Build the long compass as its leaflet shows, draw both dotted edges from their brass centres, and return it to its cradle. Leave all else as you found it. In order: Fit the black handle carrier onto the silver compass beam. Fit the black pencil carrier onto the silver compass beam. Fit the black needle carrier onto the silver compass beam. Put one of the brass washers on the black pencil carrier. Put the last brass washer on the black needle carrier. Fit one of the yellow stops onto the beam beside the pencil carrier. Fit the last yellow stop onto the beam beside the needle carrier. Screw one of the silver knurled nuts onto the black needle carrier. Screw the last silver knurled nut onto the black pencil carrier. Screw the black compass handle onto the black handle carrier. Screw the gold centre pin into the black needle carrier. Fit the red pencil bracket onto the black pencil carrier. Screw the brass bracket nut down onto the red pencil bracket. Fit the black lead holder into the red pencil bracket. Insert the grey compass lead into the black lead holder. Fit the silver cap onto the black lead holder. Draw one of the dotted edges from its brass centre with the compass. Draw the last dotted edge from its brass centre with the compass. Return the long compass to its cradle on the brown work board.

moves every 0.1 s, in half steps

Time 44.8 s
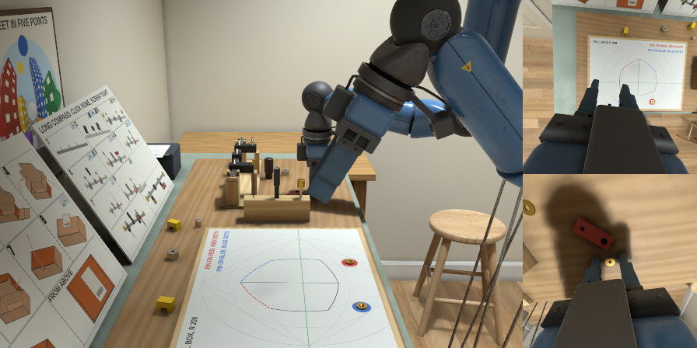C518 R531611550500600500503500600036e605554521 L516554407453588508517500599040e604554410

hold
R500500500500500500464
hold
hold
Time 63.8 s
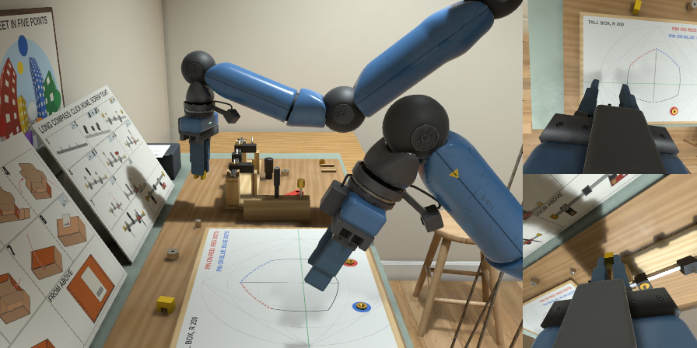C518 R465591541497600500535501594015e542554528 L516584407453588508517500599040e604585411

R530468607503486506500
R529468609505486509500
R529468609507486509500
R530468607507486507500
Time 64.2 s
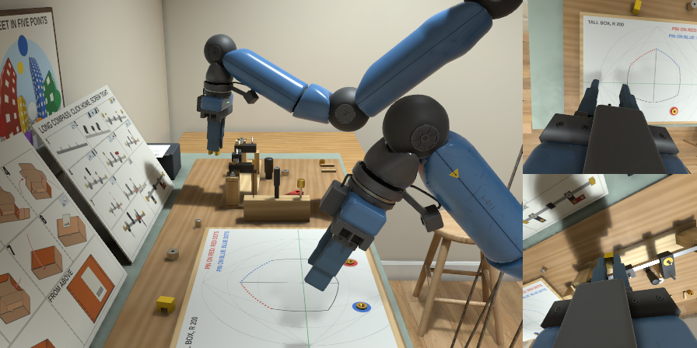C518 R471584565490599503524500597015e546556538 L516584407453588508517500599040e604585410

R530466607507486505500
R530466607507486505500
R530468607506486501500
R530468607504488499500
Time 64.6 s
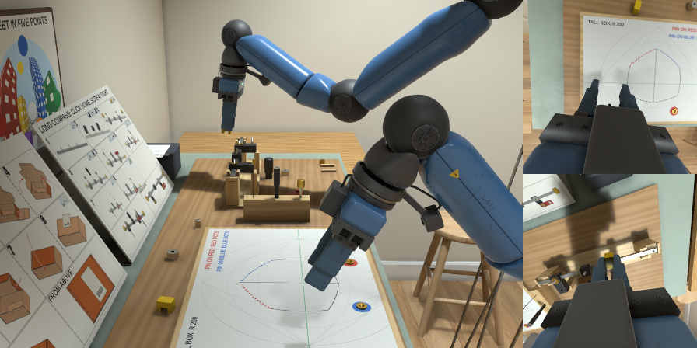C518 R477577589488599506513496599015e549553550 L516584407453588508517500599040e604585410

R530470603503488496500
R529476597503488496500
R525496580503490494500
R520520559501492494500
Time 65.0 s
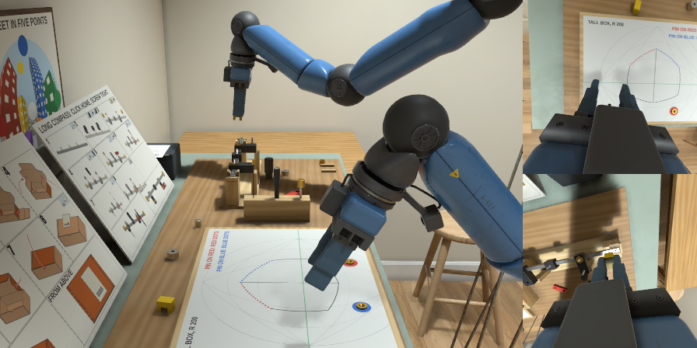C518 R483574609491599506505495600015e549546561 L516584407453588508517500599040e604585410

R512544532495496491500
R506556513491498489500
R504546501493498489500
R502528498495500493500
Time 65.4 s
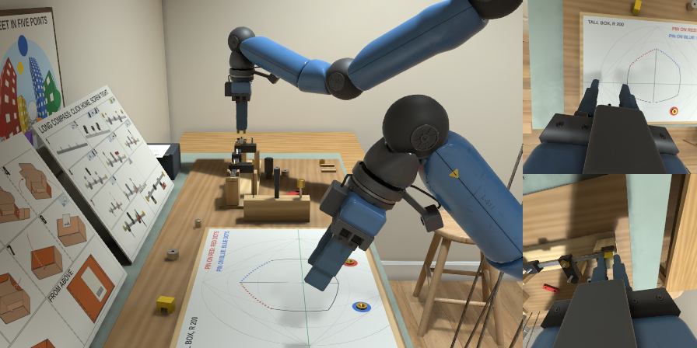C518 R485585611498600500503500600015e549543564 L516584407453588508517500599040e604585410

R500512498
hold
hold
hold
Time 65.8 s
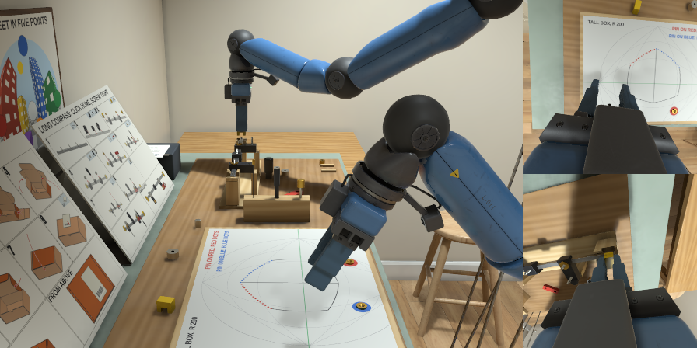C518 R485585611499600500503500600015e549543565 L516584407453588508517500599040e604585410

R500500500500500498500
hold
hold
hold
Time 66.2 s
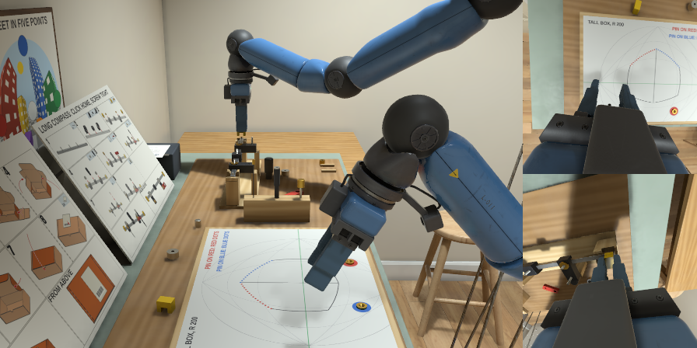C518 R485586611500600500503500600015e548542565 L516584407453588508517500599040e604585410

R502510500
R502520498500500502500
R500524498
R500520500
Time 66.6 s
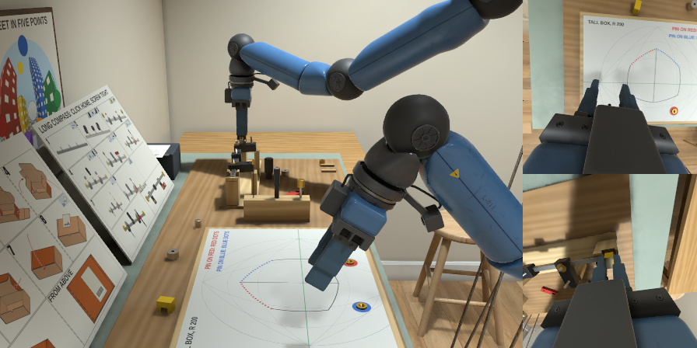C518 R485588611498600500503500600015e549543564 L517584407453588508517500599040e604585410

R502520502
hold
R500520502
hold
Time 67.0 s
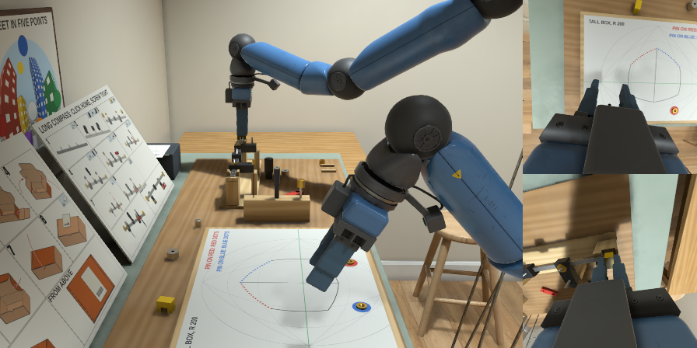C518 R485588611498600500503500600015e549543564 L517584407453588508517500599040e604585410

R500518502
R500510502
R500504502
R498502502
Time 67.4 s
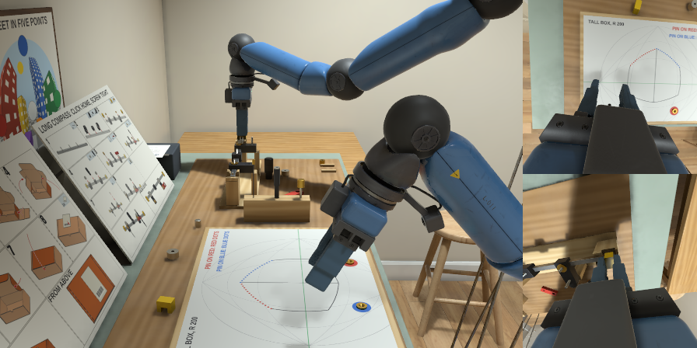C518 R485588611499600500503500600015e549543564 L516584407453588508517500599040e604585410

hold
hold
hold
hold
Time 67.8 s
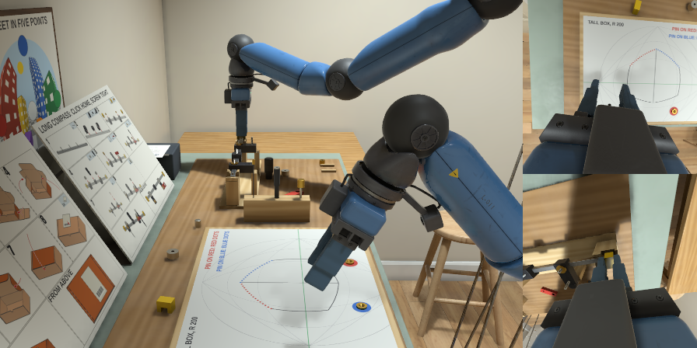C518 R485589611499600500503500600015e549543564 L516584407453588508517500599040e604585410

hold
R502500500
hold
R504500501
hold
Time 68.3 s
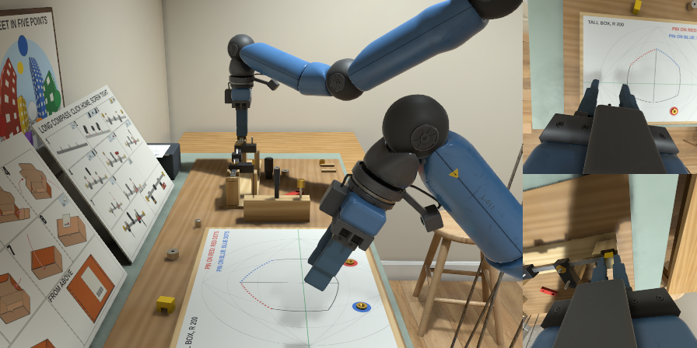C518 R485589611499600500503500600015e549544564 L516584407453588508517500599040e604585410

hold
hold
R500504498
R500508498
R500510500
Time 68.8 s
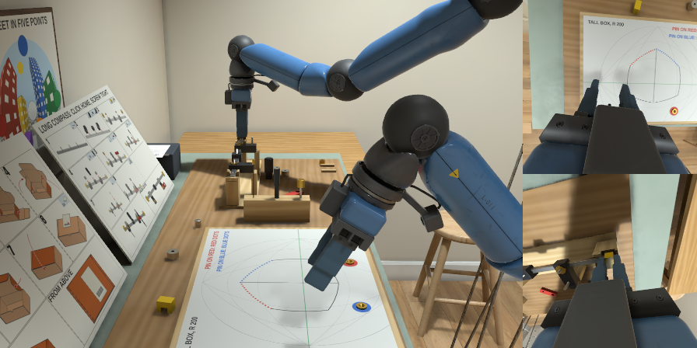C518 R485590611499600500503500600015e549544564 L516584407453588508517500599040e604585410

R500508500
R500504500
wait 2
R500510500
R500518500
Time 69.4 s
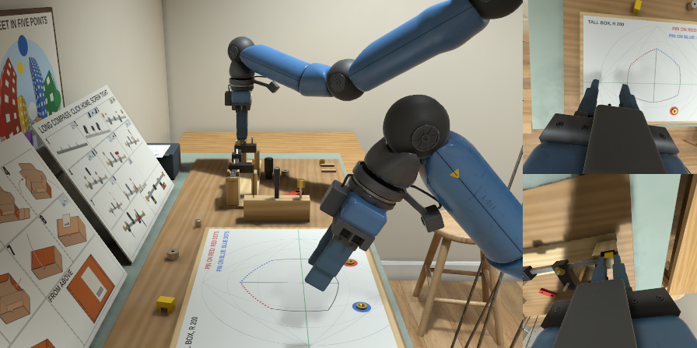C518 R485590611499600500503500600015e549544564 L516584407453588508517500599040e604585410

R500526500
R500532500
R502538500
R502544500
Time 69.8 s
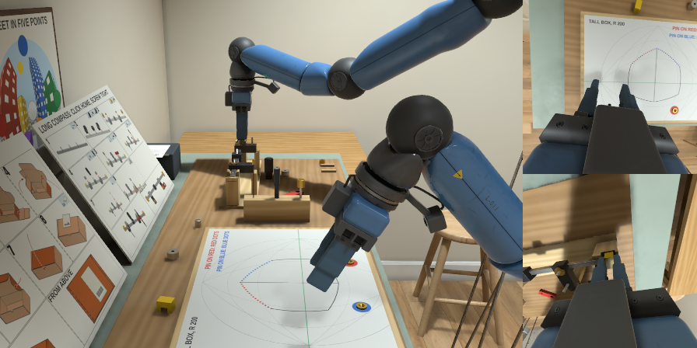C518 R485590611498600500503500600015e549543564 L517584406452588508517500599040e604585411

hold
hold
R500534500
R500522500
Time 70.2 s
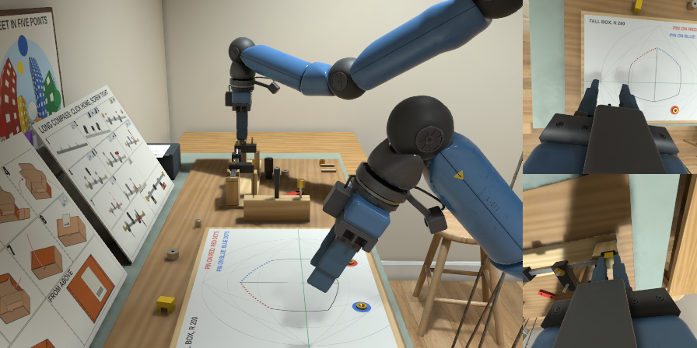C518 R485591611498600501503499600015e549543564 L517584406453588508517500599040e604585411

R500512500
R502504500
R502502500
hold
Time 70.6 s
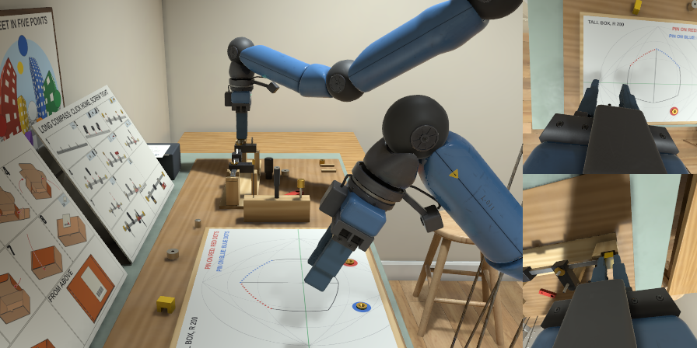C518 R485590611499600500503500600015e549544564 L516584407453588508517500599040e604585410

hold
R500500500
R500498500500500500513
hold
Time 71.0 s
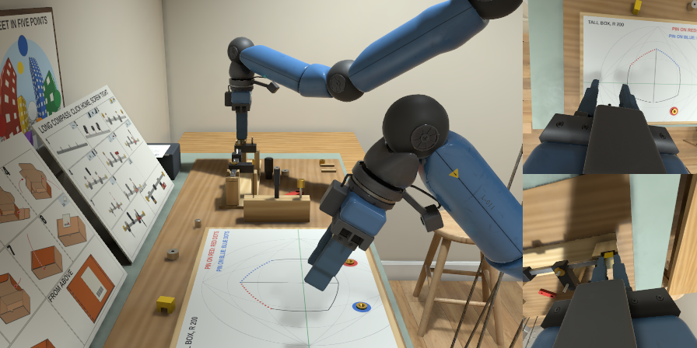C518 R485590611499600500503500600015e549544564 L516584407453588508517500599040e604585410

hold
hold
hold
hold
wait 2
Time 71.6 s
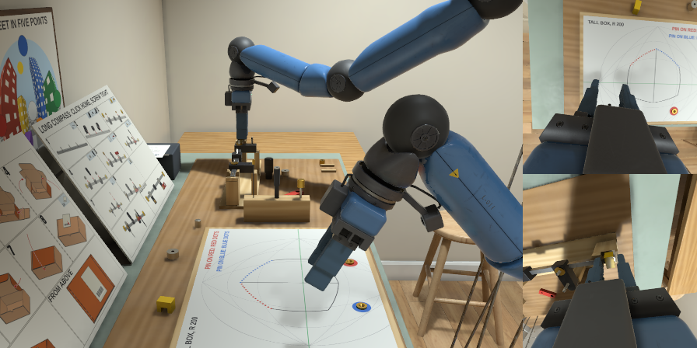C518 R485590611499600500503500600028e549544564 L516584407453588508517500599040e604585410

R500486500 L488504496498500498492
R500472500502500502512 L471508490499500496500
R501458492503500506500 L446514480497502490500
R503452480503500510500 L423520473494504485500
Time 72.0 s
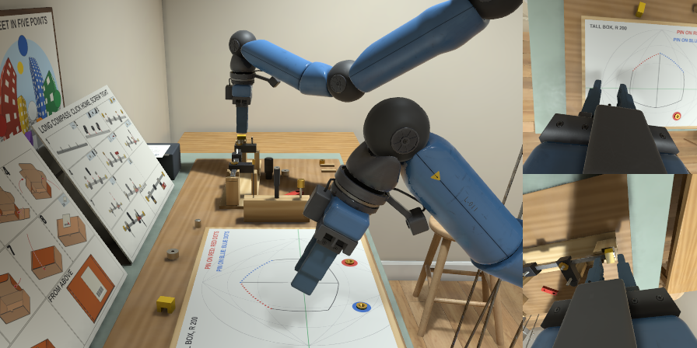C518 R485585611496600501503499600032e550545563 L510586405457590507518501598032e596584409

R507460461503500519500 L409524469495504481500
R512470439506500527500 L405524469495502477500
R519472418506500533500 L402524466493502475500
R523468404501500536500 L400524464493504475500
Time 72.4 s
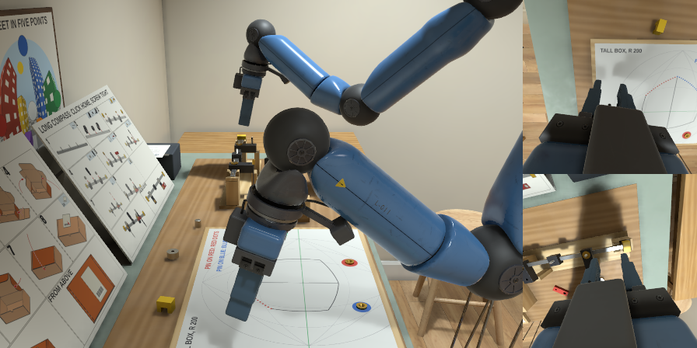C518 R488577598477597506504495600040e558559555 L489591398473596504520502598032e572578406

R526468399499498534500 L402524464495504475500
R526468399498498532500 L406522467495504475500
R526468399498498530500 L417520472495504477500
R524468398498498530500 L431516476495504481500
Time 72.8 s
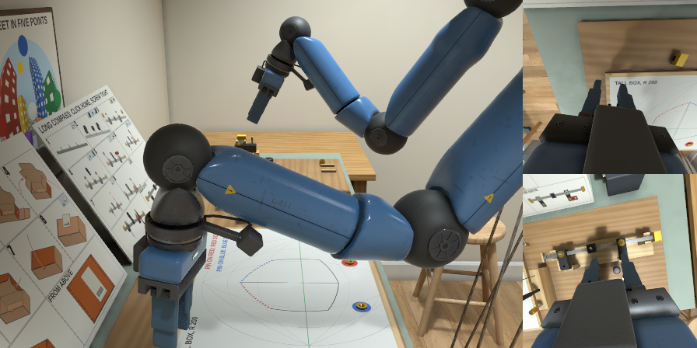C518 R494569576453588505504496600040e571572543 L468597391492600501524500597032e548563402

R526466397496498530500 L452512483498502488500
R529464395496498528500 L471506490499500492500
R528464399496498526500 L487502494
R527466405496498526500
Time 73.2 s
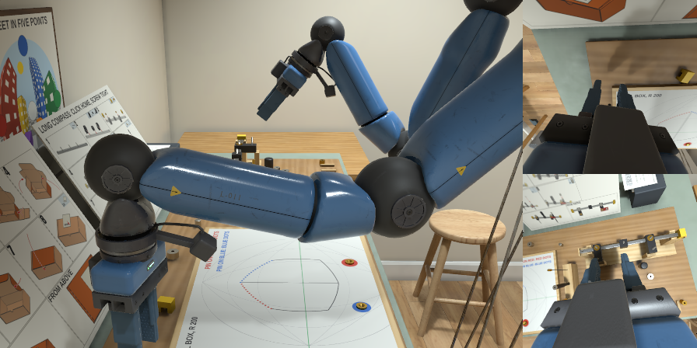C518 R500562554436577503504499600040e582579531 L461598388500600500524500597032e538553400

R521472418499498524500
R517478434500500518500 L500500502
R512484455498500514500
R506490473499498510500
